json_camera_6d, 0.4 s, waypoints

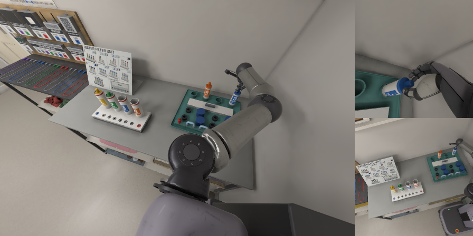R 394 -183 754, 0 58 81, 82 -47 34, 26, tips 13 20 105, 20 59 106, 5 59 106, -8 34 55. Base. Head -71 54. Camera 668, 0 -58 -81
{"arm": {"position": [0.394, -0.183, 0.754], "rotation": [-0.575, -0.668, 0.473, 0.818, -0.467, 0.336], "gripper": 0.026, "thumb": [0.013, 0.020, 0.105], "index": [0.020, 0.059, 0.106], "middle": [0.005, 0.059, 0.106], "ring": [-0.008, 0.034, 0.055]}, "base": [0.000, 0.000, 0.000], "head": [-1.244, 0.951]}

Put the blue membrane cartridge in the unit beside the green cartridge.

{"arm": {"position": [0.395, -0.182, 0.756], "rotation": [-0.575, -0.668, 0.473, 0.818, -0.466, 0.336], "gripper": 0.014, "thumb": [0.013, 0.027, 0.105], "index": [0.020, 0.052, 0.106], "middle": [0.005, 0.053, 0.106], "ring": [-0.008, 0.034, 0.054]}, "base": [0.000, 0.000, 0.000], "head": [-1.241, 0.951]}
